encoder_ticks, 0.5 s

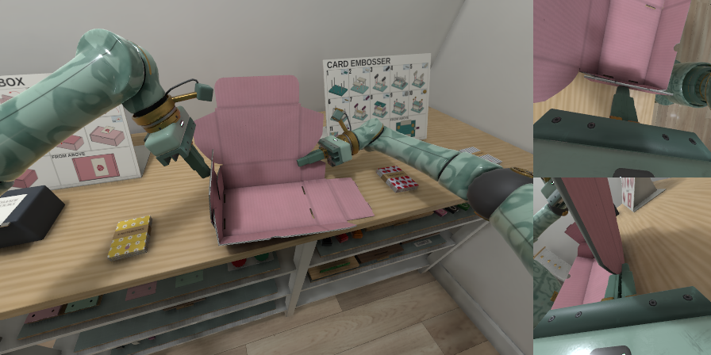R joints 83 50 -71 63 -54 89 -100, 626 -238 69, 5 96 -27, 94 -14 -32, 2. L joints 103 19 -68 84 133 -114 5, 568 16 140, -5 -35 -94, -99 14 0, 0. Torso joints 171. Base. Head -16 42. Camera 227 -23 408, 71 -20 -67, -28 -96 0
2997,2621,1235,2765,1432,3063,911,2,3224,2263,1275,3001,3562,751,2108,0,171,0,0,2048,1866,2527

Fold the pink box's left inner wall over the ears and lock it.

2939,2682,1285,2891,1454,2941,836,0,3262,2291,1216,3146,3563,747,2227,96,171,0,0,2048,1867,2527
